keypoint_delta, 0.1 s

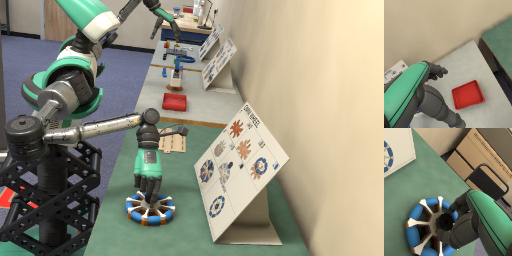R -36 611 945, 0 100 1, 20 1 -98, 21, tips 17 21 124, 15 68 125, 6 45 63, -10 43 56, -22 42 51. L -85 315 1814, 0 100 0, -98 0 -18, 96, tips 15 12 123, 21 -106 124, 4 -106 125, -13 -107 122, -28 -104 102. Base. Camera 663, 5 38 92, 99 -13 0

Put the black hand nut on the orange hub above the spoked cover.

R499500503496501499507500493t500500500i500501500m500500500r500500500l501499501 L501500499500499500500500500
